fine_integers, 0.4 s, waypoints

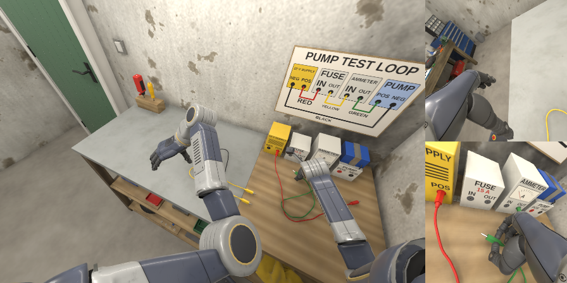R 501 -422 33, 12 10 -99, 53 -85 -2, 0, tips 18 36 106, 19 57 107, 6 44 64, -10 41 57, -21 41 52. L 499 113 196, 0 -1 -100, -3 -100 1, 96, tips 15 12 123, 21 -106 124, 4 -106 125, -13 -107 122, -28 -104 102. Base. Camera 114 -7 687, 70 -4 -72, -6 -100 0
50063,-42173,3286,-29563,-8406,-2133,0,1807,3600,10553,1898,5708,10748,627,4383,6434,-967,4111,5720,-2149,4072,5206,49886,11324,19581,31359,-457,74,9600,1501,1203,12307,2112,-10570,12422,395,-10624,12529,-1256,-10690,12155,-2814,-10440,10220,0,0,0

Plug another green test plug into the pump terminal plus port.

46673,-48077,7511,-29611,-1095,-2474,0,2006,5680,9114,2270,3717,9286,627,4483,6234,-1067,4211,5620,-2130,4107,5114,49886,11310,19578,31350,-457,94,9600,1501,1203,12307,2112,-10570,12422,395,-10624,12529,-1256,-10690,12155,-2814,-10440,10220,9,1,0
